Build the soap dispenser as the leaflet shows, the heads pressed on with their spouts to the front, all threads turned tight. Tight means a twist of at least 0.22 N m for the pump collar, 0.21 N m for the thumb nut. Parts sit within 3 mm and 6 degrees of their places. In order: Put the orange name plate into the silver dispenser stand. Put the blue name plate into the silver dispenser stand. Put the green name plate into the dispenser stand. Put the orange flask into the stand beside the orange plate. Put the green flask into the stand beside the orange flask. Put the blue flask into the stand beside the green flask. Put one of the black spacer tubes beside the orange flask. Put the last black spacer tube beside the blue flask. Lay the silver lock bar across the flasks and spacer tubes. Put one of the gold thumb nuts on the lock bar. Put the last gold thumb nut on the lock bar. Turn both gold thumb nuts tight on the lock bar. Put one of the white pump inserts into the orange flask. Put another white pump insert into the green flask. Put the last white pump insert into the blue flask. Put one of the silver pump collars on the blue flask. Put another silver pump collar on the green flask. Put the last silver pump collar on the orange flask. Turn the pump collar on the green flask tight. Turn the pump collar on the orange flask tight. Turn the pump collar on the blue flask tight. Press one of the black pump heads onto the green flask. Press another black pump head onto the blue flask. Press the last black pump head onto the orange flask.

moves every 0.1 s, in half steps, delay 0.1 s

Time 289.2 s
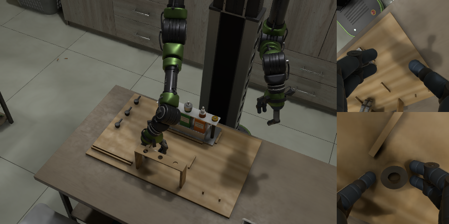C547 R484814483504600501597496524041t500470646i512528647m488528647e506713561 L594758486495599513533514407043t500531645i512471646m488470646e610733573

Rt500505500i500494500m500494500
Rt500504500i500495500m500495500
Rt500508498i500494499m500494499
Rt500517494i500489496m500489496
Rt500519492i500486495m500487495
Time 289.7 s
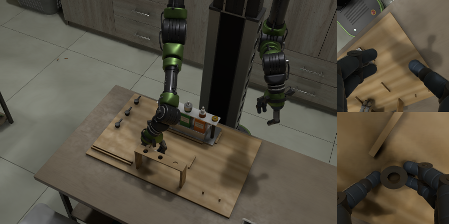C547 R484814483504600501597496524027t500478645i512522647m488522646e506713561 L594758486495599513533514407043t500531645i512471646m488470646e610733573

R502496502498498500500t500514495i500488496m500489496
R503478505492496500500t500512496i500489497m500490497
R506460509484494501500t500512496i500488496m500489497
R513436517478488499500t500513496
R523412527473482500500
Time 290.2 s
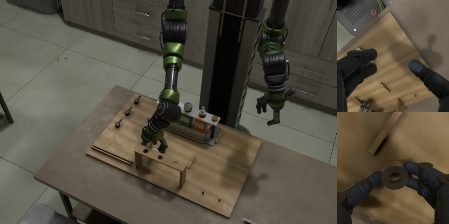C547 R486807484504600492596498529027t500479645i512522646m488522646e507721572 L594758486495599514533514407043t500531645i512471646m488470646e610733573

R531392535473474500500
R538378541475468501500
R540370541479462502500
R542366542483460504500
R545368540487458505500
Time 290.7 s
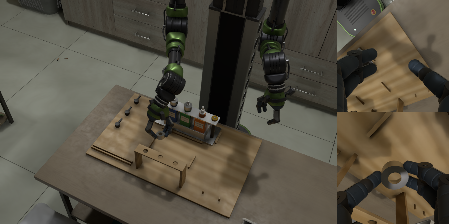C547 R494781491507597477586506551027t500479645i512522646m488522646e509731598 L594758487495599513533514407043t500531645i512471646m488470646e610733573

R552378542492456507500
R563392542496452507500
R576412545502446511500
R590434546506442511500
R606460549512436513500
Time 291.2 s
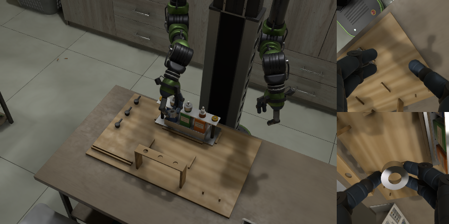C547 R507762499508597479564512576027t500479645i512522646m488522646e511733608 L594758487495599513533514407043t500531645i512471646m488470646e610733573

R618478550516432514500
R626494552519426514500t500512496i500489497m500490497
R622506549521428515500
R598532539526440514500
R567550529526458512500
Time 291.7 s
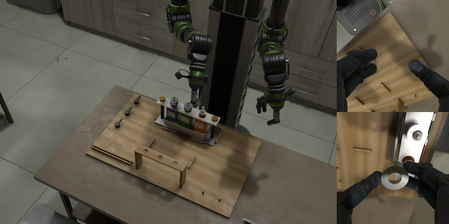C547 R532761510503600495517504598027t500479645i512522646m488522646e513733609 L594758487495599513533514407043t500531645i512471646m488470646e610733573

R535544518519478506500
R514524509
hold
hold
hold
